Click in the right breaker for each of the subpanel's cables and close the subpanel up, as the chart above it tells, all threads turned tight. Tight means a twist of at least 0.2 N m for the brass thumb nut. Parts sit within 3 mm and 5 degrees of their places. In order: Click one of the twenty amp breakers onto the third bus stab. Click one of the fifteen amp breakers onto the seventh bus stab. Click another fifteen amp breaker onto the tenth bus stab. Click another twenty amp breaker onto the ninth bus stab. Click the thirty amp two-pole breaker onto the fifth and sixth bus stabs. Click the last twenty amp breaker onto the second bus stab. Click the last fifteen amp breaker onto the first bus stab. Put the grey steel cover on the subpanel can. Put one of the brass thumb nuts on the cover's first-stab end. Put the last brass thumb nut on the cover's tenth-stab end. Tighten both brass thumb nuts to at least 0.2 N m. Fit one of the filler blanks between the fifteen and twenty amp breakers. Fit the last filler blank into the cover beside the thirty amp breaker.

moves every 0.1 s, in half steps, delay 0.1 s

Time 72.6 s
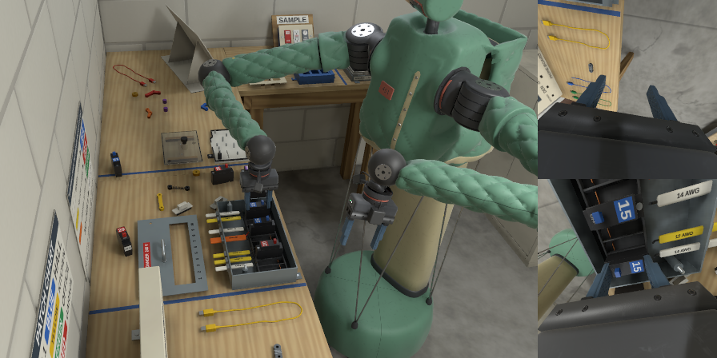C537 R504770569500600500402500480055e463714688 L567729487480596479597522509072e696673456

hold
hold
hold
R502496502500500500517
R502498502
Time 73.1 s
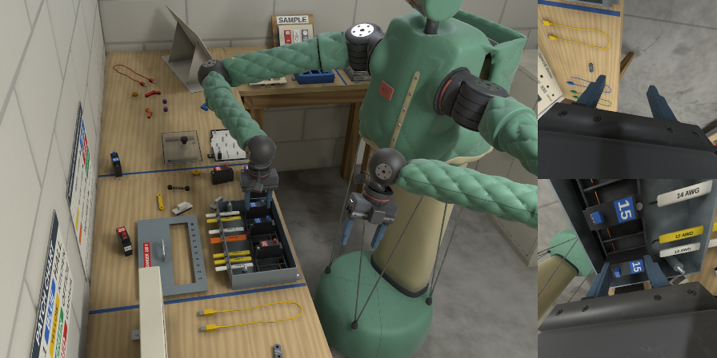C537 R504770569500600500402500480055e463714688 L567729488480596479597522509072e696673456

hold
hold
hold
R500490502
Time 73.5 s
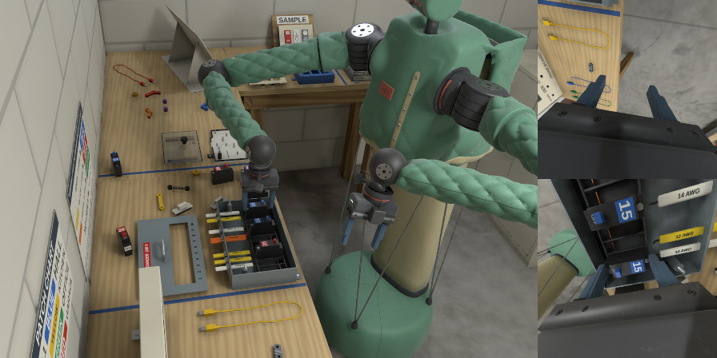C537 R505770569500600500402500480072e463714688 L567729488480596479597522509072e696673456

R499478504
R497458505498498502500
R493440513497498503500
R484428527492496507500
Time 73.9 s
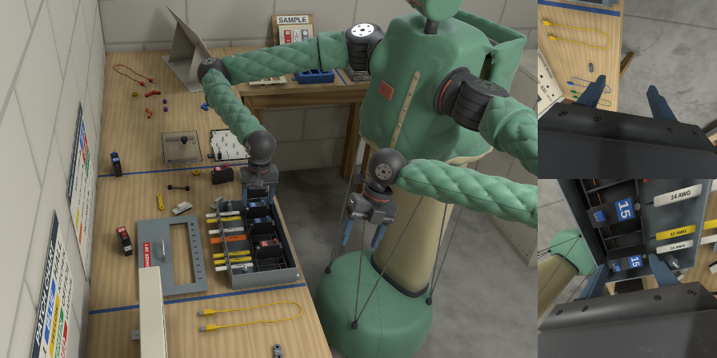C537 R504762570499600499402499479072e462710689 L567729488480596479597522509072e696673456

R474426543490494510500
R459438563487494513500
R450454579486492515505e506466602
R441472589491492514500e511468615
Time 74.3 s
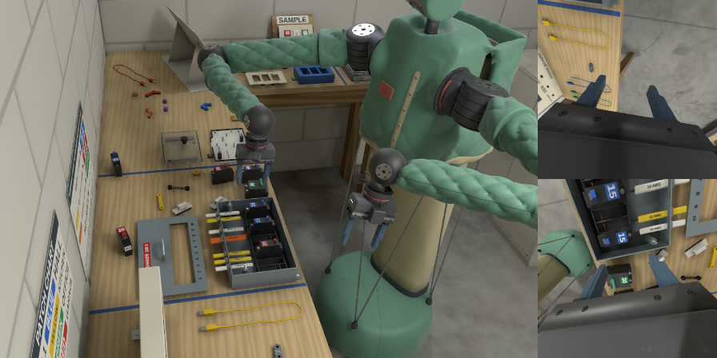C537 R496750582490599490404488475072e462703707 L567729488480596479597522509072e696673456

R440484593496492509509
R442496596502494502500
R443502600507492497500
R445514598512492490500
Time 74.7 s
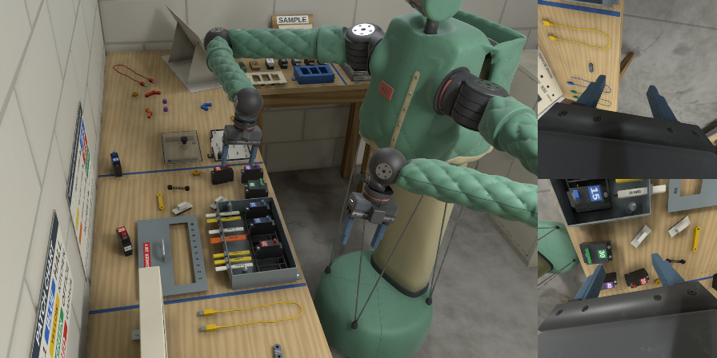C537 R484748601487599490406485469081e467698731 L567729488480596479597522509072e697673456

R448526595515492487500
R457538581514494485500e523494554
R467546564511494486500
R481540541506496491500
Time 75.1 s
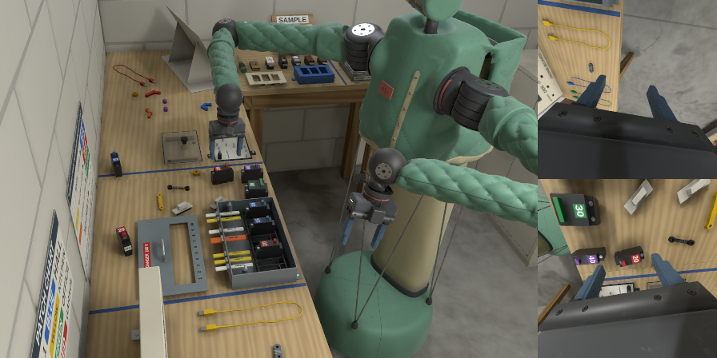C537 R474756617498600498407497464081e472696745 L567729488480596479597522509072e697673456

R490532525503496495500
R498514510502498498500
R502504502
hold
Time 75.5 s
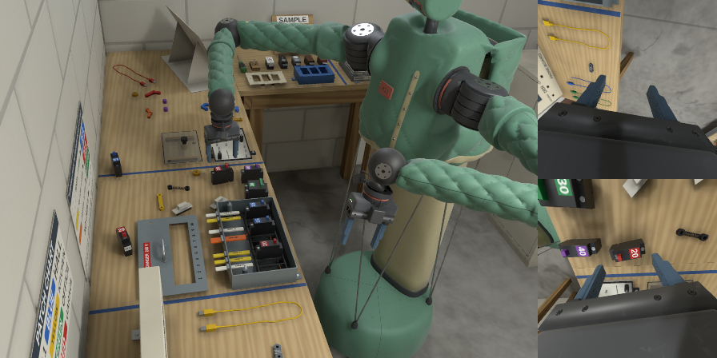C537 R473760620500600500407500462081e474697747 L567729488480596479597522509072e696673456

hold
R502496502
hold
R502500500
R502508500
R502520498
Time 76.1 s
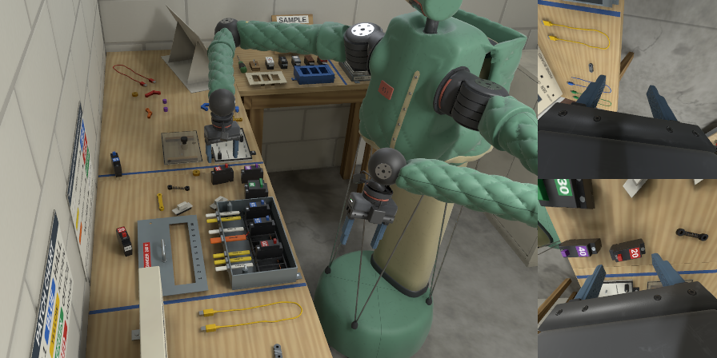C537 R473761620500600500407500462081e474698746 L567729488480596479597522509072e696673456

R500532498498502500500
R500538498498502500494
R502538502
R502530502
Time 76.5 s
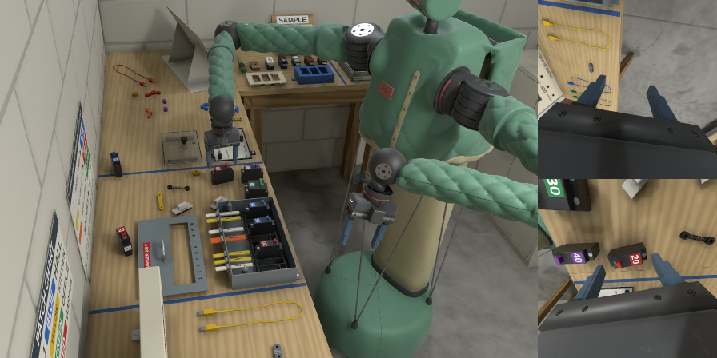C537 R473768620500600500407500463075e474701746 L567729488480596479597522509072e696673456

R502522502
R502512502
hold
hold
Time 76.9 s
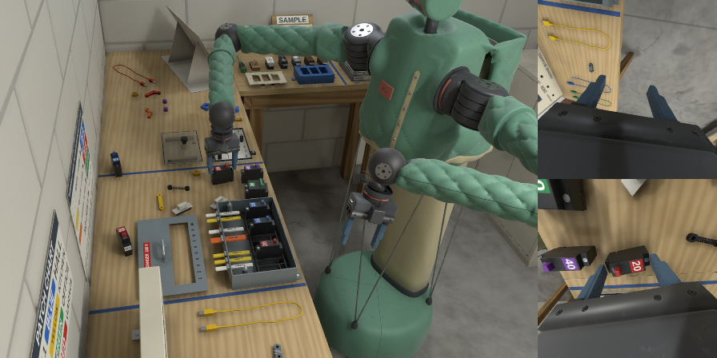C537 R473772620500600500407500463075e474702746 L567729488480596479597522509072e696673456

R502496500500500500472
hold
hold
hold
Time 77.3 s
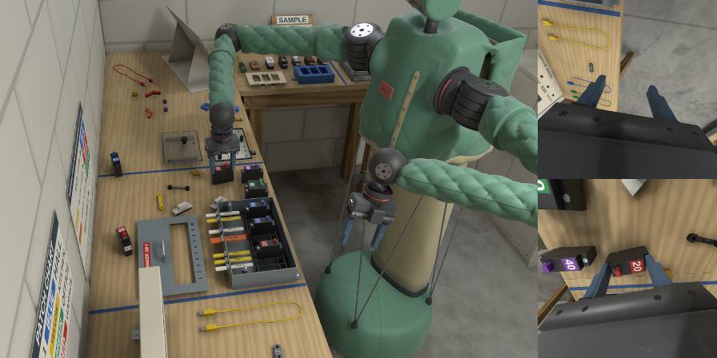C537 R473772620500600500407500463055e474702746 L567729488480596479597522509072e696673456

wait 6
R502490500
R502478500
R502456500500500502500
R503438497499502504500
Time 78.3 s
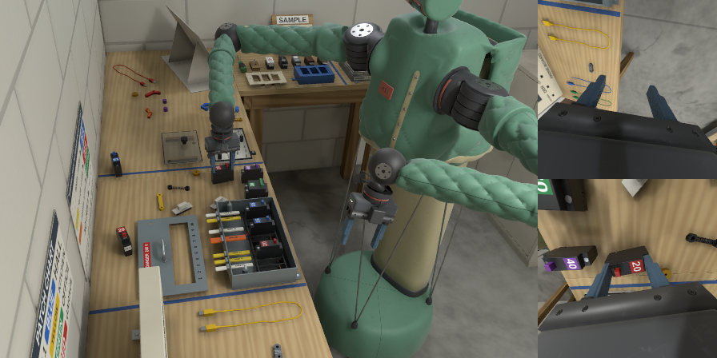C537 R473769620500600500407500463055e474701746 L567729488480596479597522509072e696673456

R507422487497504505500e489476485
R514412474494504509500e485474476
R522416456491504514500e480482463
R532428440488506516500e475494447
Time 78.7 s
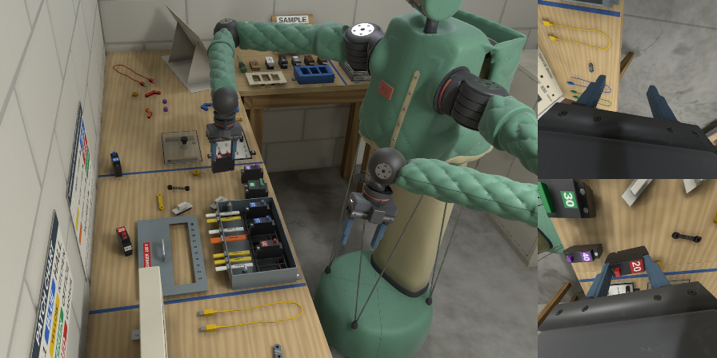C537 R475753616495600496406494466055e472696743 L567729488480596479597522509072e696673456

R540444423486506515500e469500426
R546458414487506511500e467506411
R551474409488506506500e468510396
R553484407492506500500
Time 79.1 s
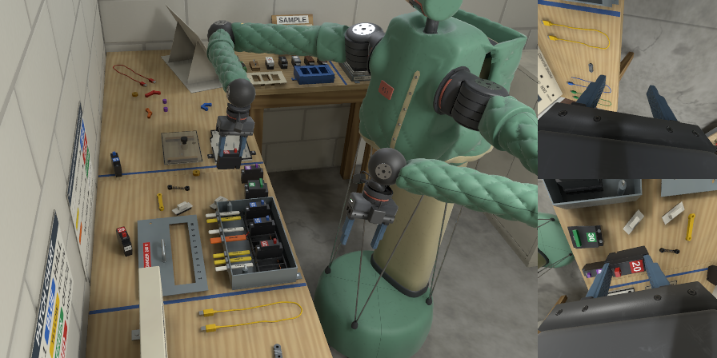C537 R483743599485598488406482471055e465696726 L567729488480596479597522509072e696673456

R555494412499506494500
R559500411505506489500
R558504415509506486500
R558510415512506484500
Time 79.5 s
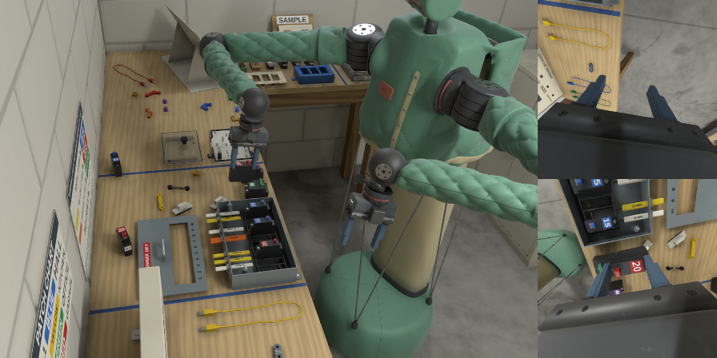C537 R494743580489599490404487475055e461700702 L567729488480596479597522509072e696673456

R554518424514506485500
R542524440511506488500
R529524461506504493500e504516435
R517518479503502497500
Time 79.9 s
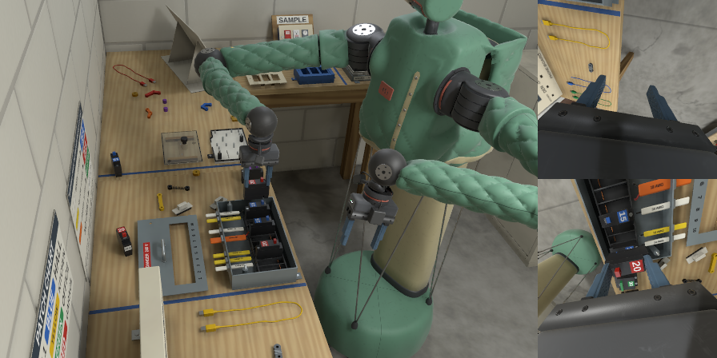C537 R504747566498600498402498478055e460703685 L567729487480596479597522509072e696673456

R508506493
hold
hold
hold
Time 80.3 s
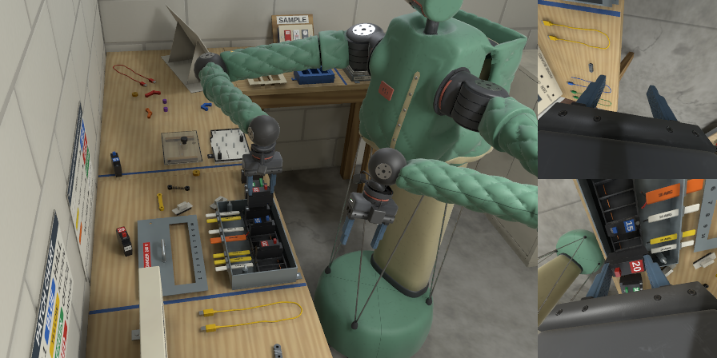C537 R506749563500600500402500479055e461704680 L567729488480596479597522509072e696673456

hold
hold
R499496504
hold
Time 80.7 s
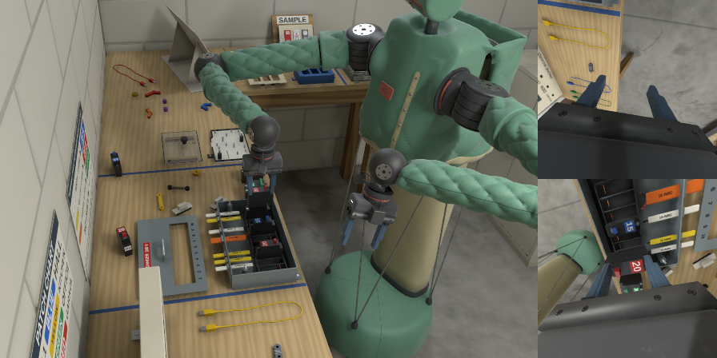C537 R506749563500600500402500479055e461704680 L567729488480596479597522509072e696673456

hold
hold
R500506502
R500514502
R502528502
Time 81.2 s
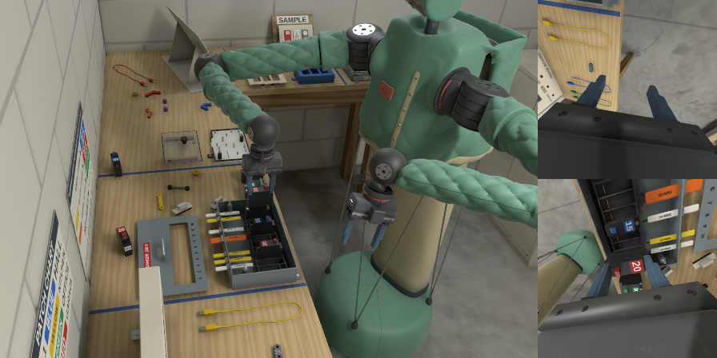C537 R506750563500600500402500479055e461704681 L567729488480596479597522509072e696673456

R502540502
R502548502
R499552504
R499546504
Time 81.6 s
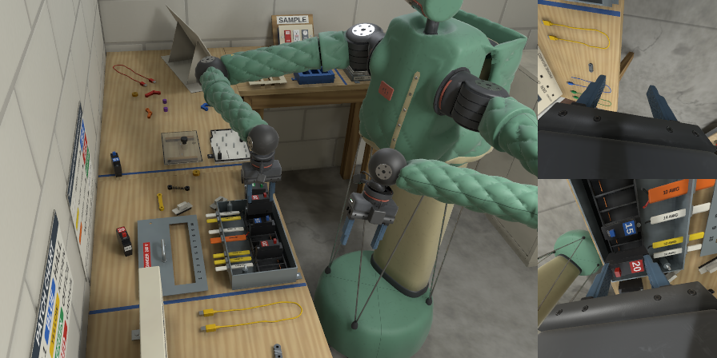C537 R506758563500600500402500479055e462708681 L567729488480596479597522509072e696673456

R501542504
R502532502
R502524502
R501520504
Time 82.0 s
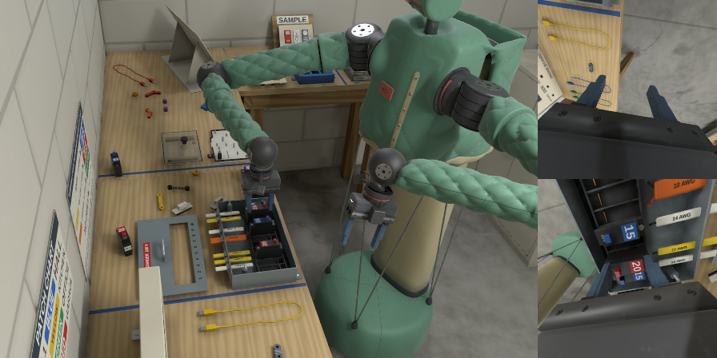C537 R506768563500600500402500479055e463714682 L567729488480596479597522509072e696673456

R501520504
R500520502
R500524502
hold
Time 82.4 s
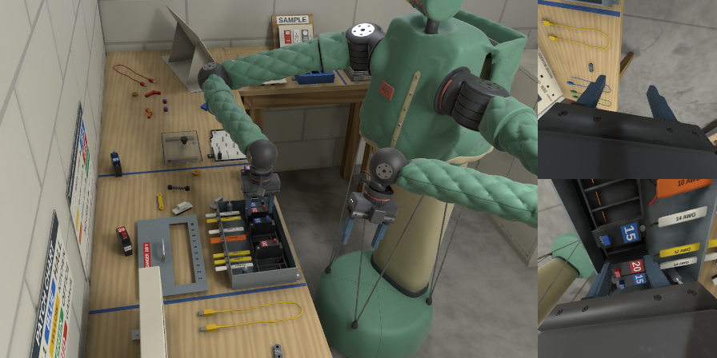C537 R506769563500600500402500479055e463714682 L567728488480596479597522509072e696673456

hold
R500514502
R500506502
R500498502
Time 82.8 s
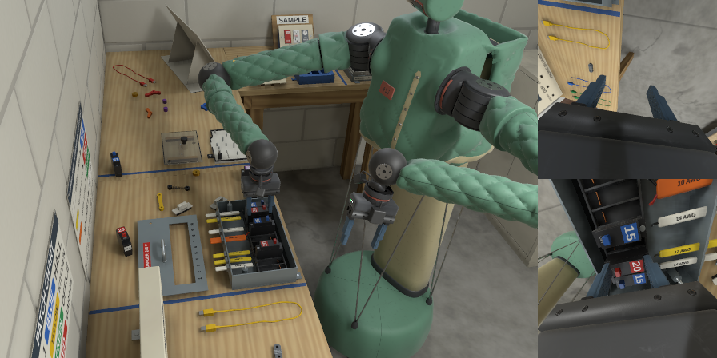C537 R506769563500600500402500479055e463714682 L567729488480596479597522509072e696673456

R500494502
hold
hold
R500492502
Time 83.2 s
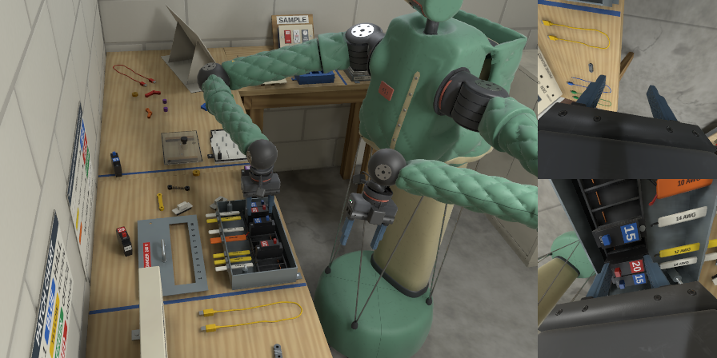C537 R506769563500600500402500479055e463714682 L567729487480596479597522509072e696673456

hold
R500494502500500500517
R500496502
hold
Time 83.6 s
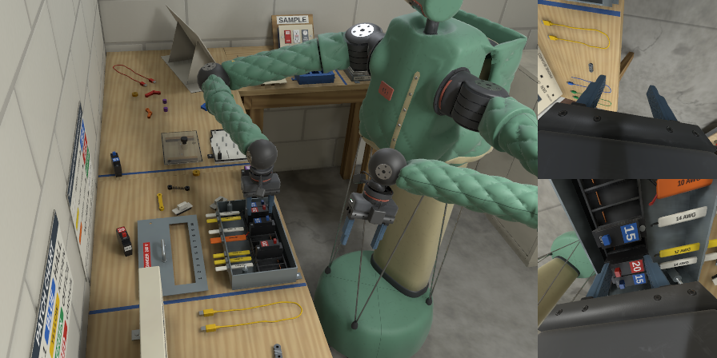C537 R506769563500600500402500479072e463714682 L567729488480596479597522509072e696673456

R502498502
hold
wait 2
R501490504
R499478504
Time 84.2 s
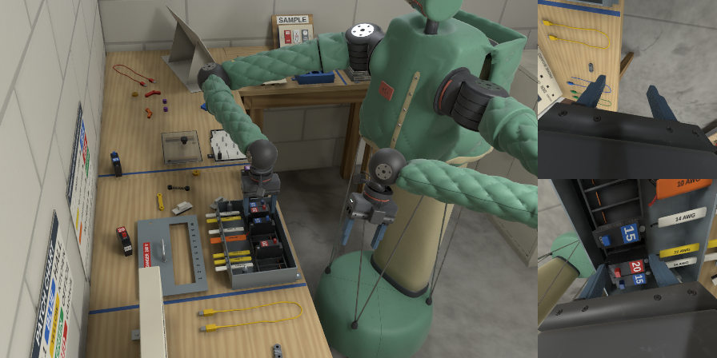C537 R506769563500600500402500479072e463714682 L567729488480596479597522509072e696673456

R499454504498504502500
R497432505495506503500 L499496504
R493414513490510506500e491460514 L493498515
R487406524486514509500 L485502529
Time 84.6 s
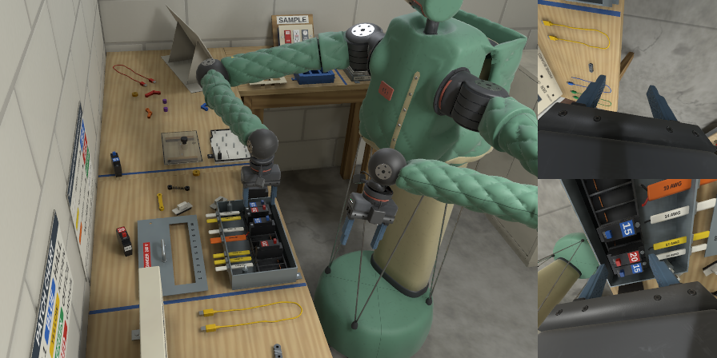C537 R505759563499600498402498482072e462711683 L567729488480596479597522509072e696673456

R474404541480520514500 L471506555502500500500
R467416556478520516500 L459508575
R457430572480520516500 L447510591503502503500
R453446584484520515500 L441514598505502505500e392496488
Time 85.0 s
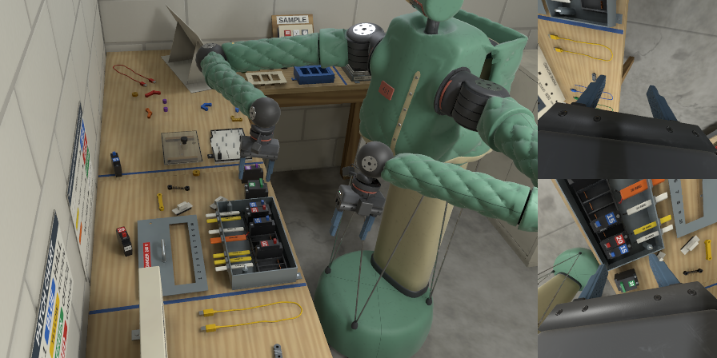C537 R498740574486598483401486498072e461700700 L558731502480596481597522509072e681672453

R450460593490522510500 L440516603507502506500
R452474598495520505500e519478609 L442512602509500506500
R450482604498522502500 L442514604509502504500
R450488604500522500500 L442514602507502504504
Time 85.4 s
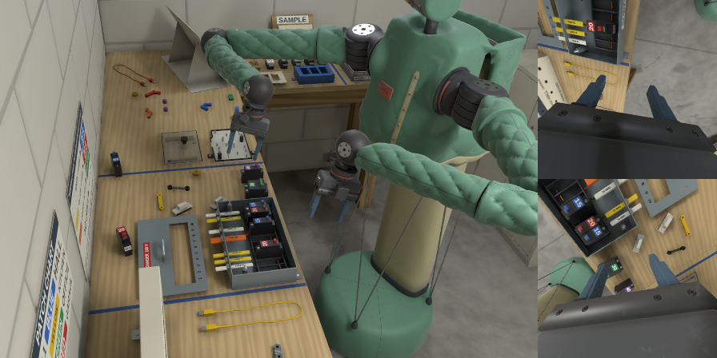C537 R489734591479596481403481512072e463696718 L547734520476596485596525510072e664672452

R450490606502520500500 L440516603507502506500e375510511
R447494607502520500500 L440514603507500506507e375510517
R450492604502520500500 L443514600507500504500e378510524
R452494604502522500500 L445516598505502503500
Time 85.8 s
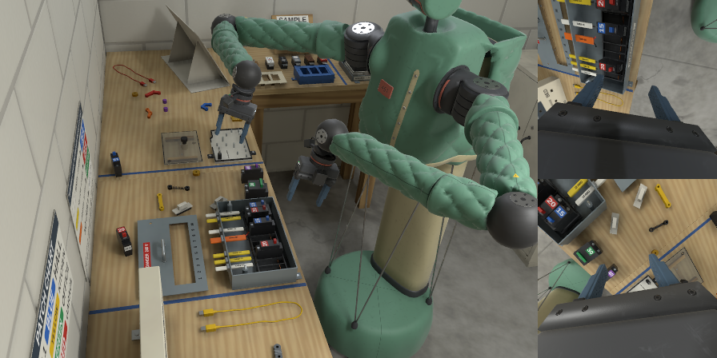C537 R478733613476596485405481526072e471692743 L535738541473596490596528510079e638673455

R451488602502522500500 L443510598505502503500
R451492600502520500500 L445514598507502504503
R451492602502520500500 L445516598508502502500
R453492602502522502500 L446518596507500497500e386518552
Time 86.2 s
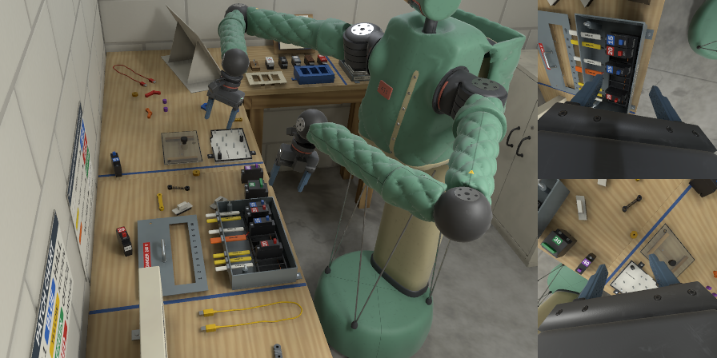C537 R466731637474596490411480542072e486687769 L521742565472596495595528510082e608679464

R453490602502522502500 L448520597506500491500
R453490602502522502500 L450524597505500485500
R453492602502522502500 L454532594505500477500
R451492602503520503500 L458540587504500472500
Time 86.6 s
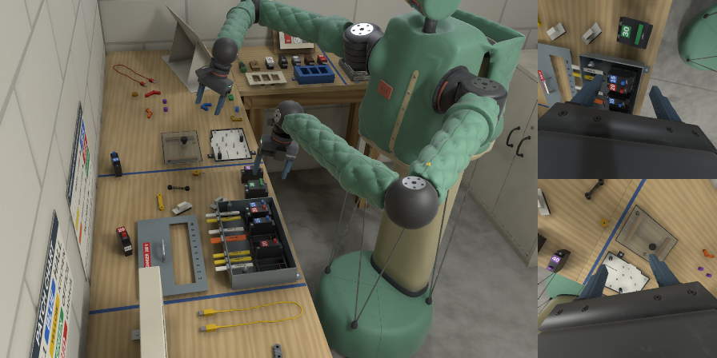C537 R457730656472596494418479554072e496683781 L511746582480598499597520511082e590681474

R450490604502520502500 L465550574502502474500
R453490598502520502500 L475552556500500480500
R457490593500520502500 L486544536501500486500
R463492582500518502500 L494530519
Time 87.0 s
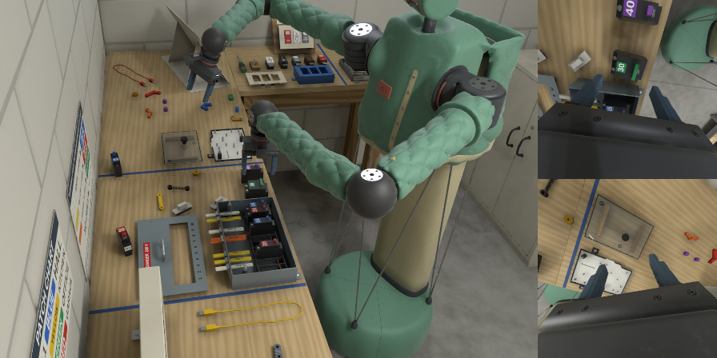C537 R444729680470595500428478566072e513677795 L503758598499600500599501511082e570689490

R474492562498512502500 L499514506500500498500
R483492537498508502500
R492494519 L502498498
hold
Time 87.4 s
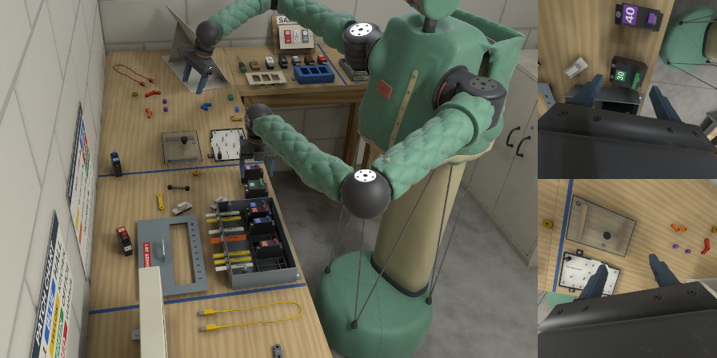C537 R440729689470595500433478571072e519675800 L503760598500600500599500511082e569690492

hold
hold
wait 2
R505496497
R507494495 L505496497
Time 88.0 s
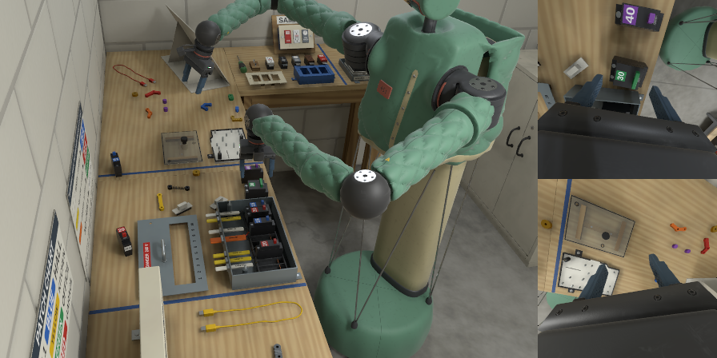C537 R440729689470595500433478571072e519675800 L503760598500600500599500511082e569690492

hold
hold
L504498499
hold
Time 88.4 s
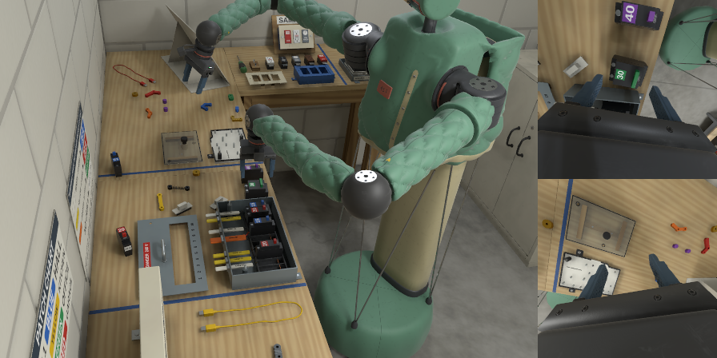C537 R440728689470595500433478571072e518675799 L503760598500600500599500511082e569690491

L504498501
L504504501
L504512501500500500497
L504526501
L503536503
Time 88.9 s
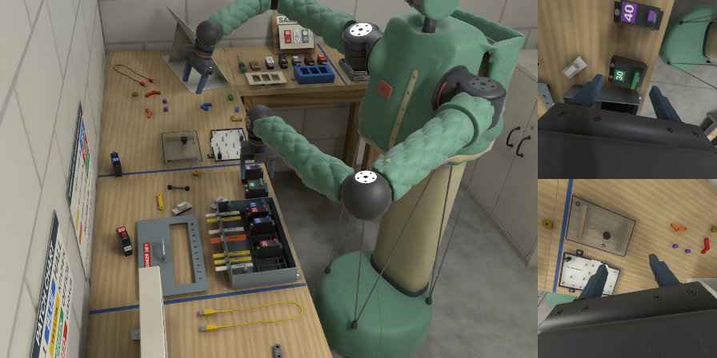C537 R440729689470595500433478571072e518675799 L503762598500600500599500511082e569691491

L502538500500502500496
L502536500500502502495
L502526498500500502500e494514509
L504516499e494508507
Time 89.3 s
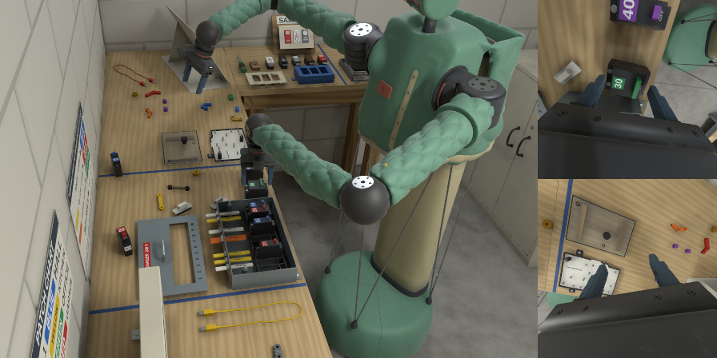C537 R440729689470595500433478571072e518675799 L503770598500600500599500510074e569696492

R504496499 L502506498
L502502500
hold
L504498501500500500473
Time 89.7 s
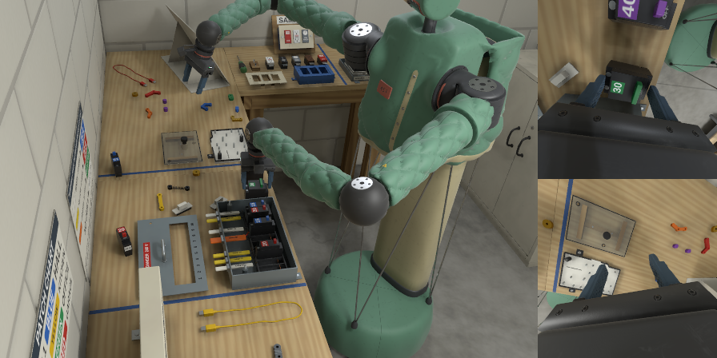C537 R440728689470595500433478571072e518675799 L503772598500600500599500511074e569696492

hold
L502496498
L502496498
hold
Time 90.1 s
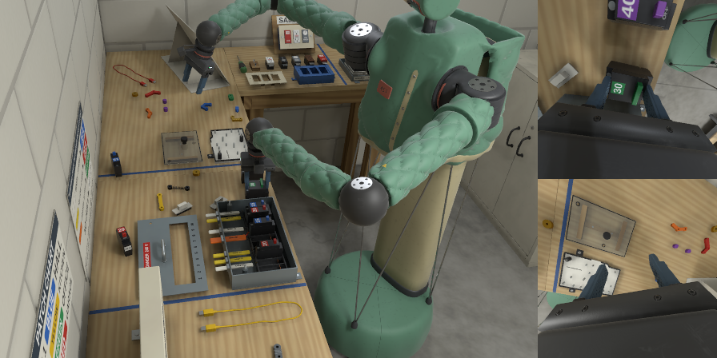C537 R440729689470595500433478571072e518675799 L503772598500600500599500511056e569696492

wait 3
L502488500
L502476500
L502452498
L504432493501498504500
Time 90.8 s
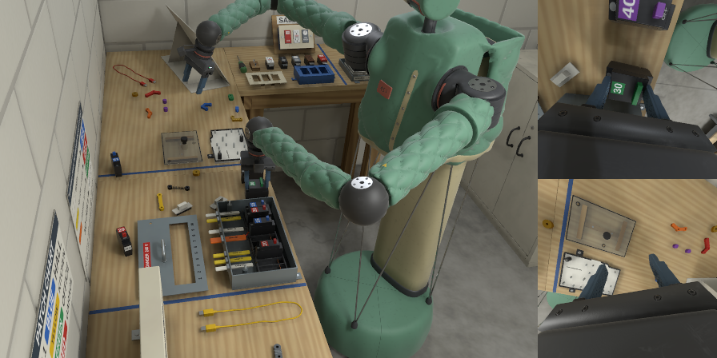C537 R440729689470595500433478571072e518675799 L503770599500600500599500511056e569694492

L504412482500498510500
L505406470501498515500
L504412448500496518500
L506424428500496520500
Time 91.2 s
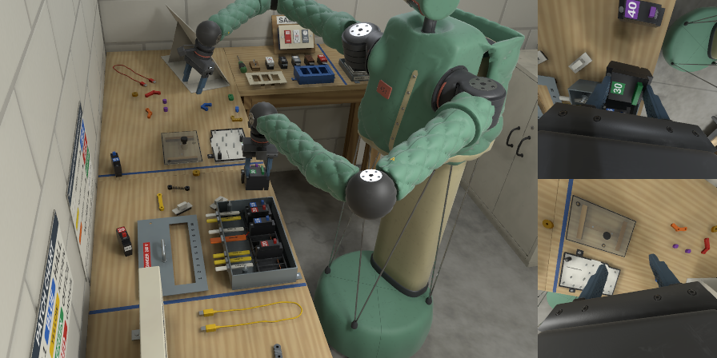C537 R440729689470595500433478571072e518675799 L503753594492600500599508512056e575684485

L510444408498496518500
L513462396497496514500
L514480392497496503500e573486451
L517490389499494494500e569490456
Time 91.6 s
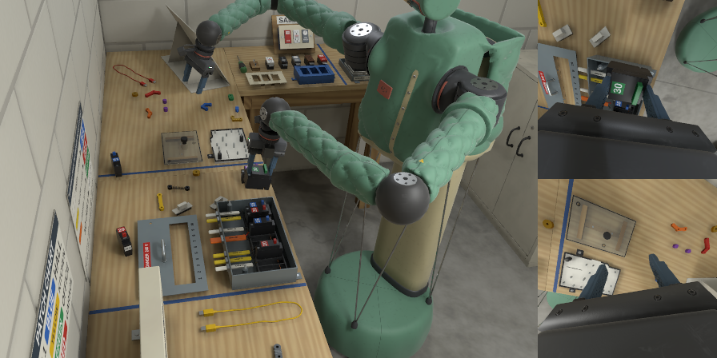C537 R441728689469595500433478571072e518675799 L505743575481598498597519515056e592679473

L519500389500494484500e562496463
Re487512493 L522510394500496480500e550502470
L520518402502496480500e544506477
L518524420504496482500
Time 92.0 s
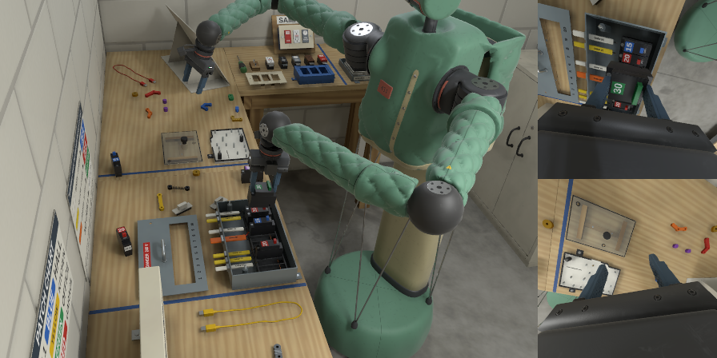C537 R440729689470595500433478571072e519676800 L508744552492600498598508518056e605679465

L513522443503496488500
L509520467499498494500
L505510487
hold
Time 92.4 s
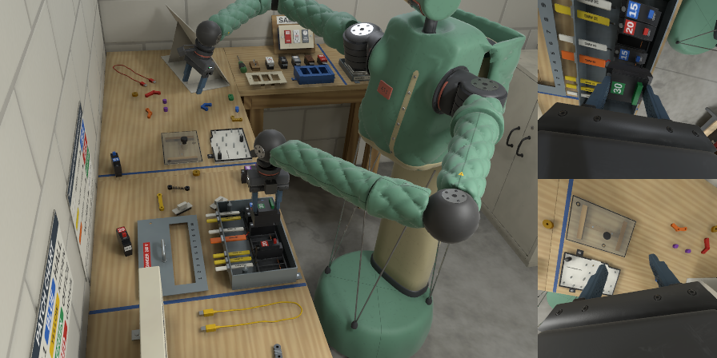C537 R440728689470595500433478571072e519675800 L510749542500600500598500520056e609681464

hold
hold
L504502499
L505512497502500500500
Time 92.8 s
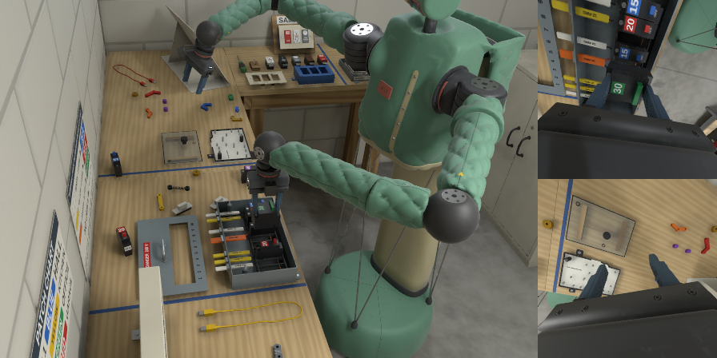C537 R440729689470595500433478571072e519675800 L510750542500600499598500521056e609681464

L503528497
L502540498
L502550500
L502550500
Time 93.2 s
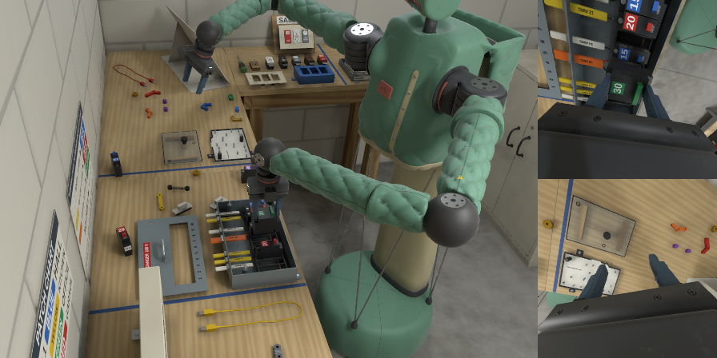C537 R440728689470595500433478571072e519675800 L510755541500600500598500520056e609684464

L502546500
L504540501
L504532501
L504524501
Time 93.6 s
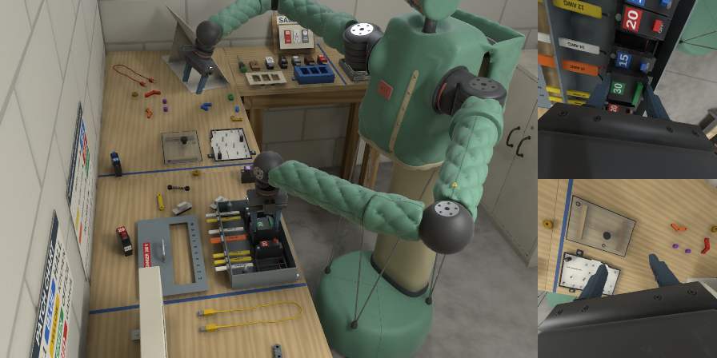C537 R440729689470595500433478571072e519675800 L510767542500600500598500521056e609691464

L504520501
L502518500e488506506
L502520498e488506506
L502524498e490514506
